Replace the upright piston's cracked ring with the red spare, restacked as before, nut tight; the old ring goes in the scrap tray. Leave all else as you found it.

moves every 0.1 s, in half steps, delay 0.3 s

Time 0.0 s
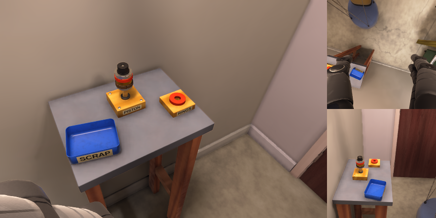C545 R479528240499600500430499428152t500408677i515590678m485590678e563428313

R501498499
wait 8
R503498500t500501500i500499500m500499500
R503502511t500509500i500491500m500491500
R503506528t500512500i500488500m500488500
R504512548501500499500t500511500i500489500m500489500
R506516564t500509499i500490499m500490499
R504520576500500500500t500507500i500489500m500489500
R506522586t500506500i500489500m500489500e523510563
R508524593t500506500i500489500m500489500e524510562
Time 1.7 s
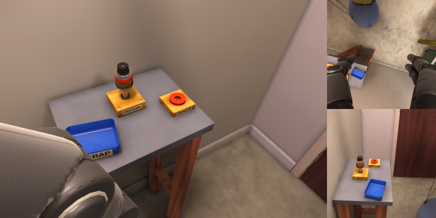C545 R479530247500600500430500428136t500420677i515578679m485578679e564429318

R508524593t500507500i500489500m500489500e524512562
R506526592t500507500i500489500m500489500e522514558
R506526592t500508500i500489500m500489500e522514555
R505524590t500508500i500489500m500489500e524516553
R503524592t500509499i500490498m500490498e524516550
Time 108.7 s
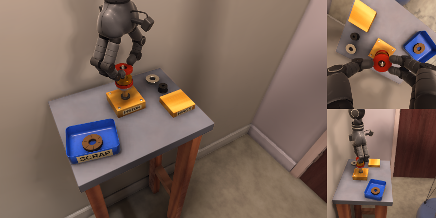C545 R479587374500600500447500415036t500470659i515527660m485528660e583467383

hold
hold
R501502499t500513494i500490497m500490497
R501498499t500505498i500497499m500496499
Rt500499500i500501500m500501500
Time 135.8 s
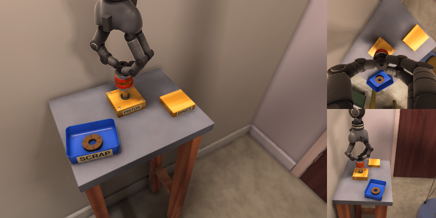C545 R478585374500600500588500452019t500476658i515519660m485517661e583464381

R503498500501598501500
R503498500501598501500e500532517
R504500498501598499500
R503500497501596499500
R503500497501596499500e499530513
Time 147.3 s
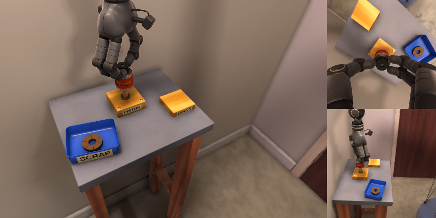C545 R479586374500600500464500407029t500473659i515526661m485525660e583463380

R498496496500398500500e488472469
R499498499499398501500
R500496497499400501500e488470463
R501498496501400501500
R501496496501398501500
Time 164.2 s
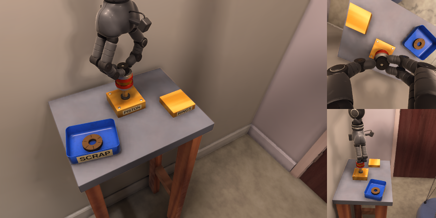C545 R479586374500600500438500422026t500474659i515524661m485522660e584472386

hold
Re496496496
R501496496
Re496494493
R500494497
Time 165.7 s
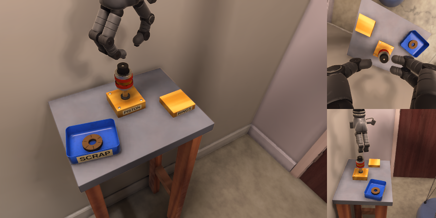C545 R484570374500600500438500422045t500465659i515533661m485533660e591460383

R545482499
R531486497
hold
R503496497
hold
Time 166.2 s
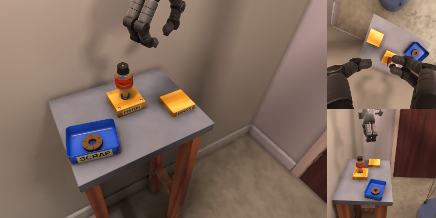C545 R502563375499600500438500422045t500466659i515533661m485533660e608451386

hold
hold
hold
hold
hold
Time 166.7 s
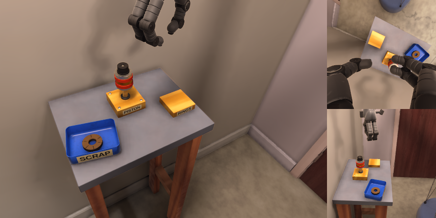C545 R504562375500600500438500422045t500466659i515533661m485533660e610451386

hold
hold
hold
hold
hold
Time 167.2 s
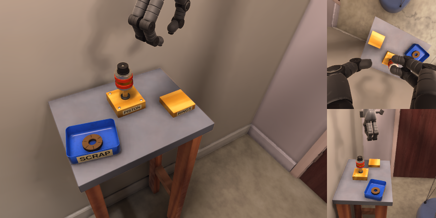C545 R504562375500600500438500422045t500466659i515533661m485533660e610451386

hold
hold
hold
hold
hold
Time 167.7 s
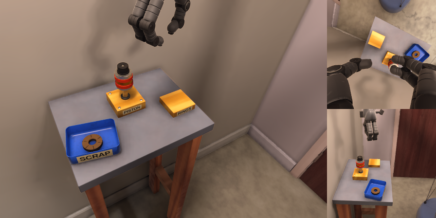C545 R504562375500600500438500422045t500466659i515533661m485533660e610451386

done
